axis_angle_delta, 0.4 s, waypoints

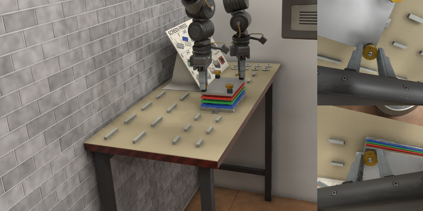R 390 -108 98, 0 0 -100, -57 82 0, 27. L 459 77 99, 1 0 -100, -29 96 0, 29. Base. Camera -280 1343 569, 57 -75 -35, -81 -58 -9

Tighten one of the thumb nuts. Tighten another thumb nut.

right position: 0.2 0.0 0.0; gripper: 4.2
left position: 0.1 0.1 0.0; gripper: 4.2
base: 0.0 0.0 0.0
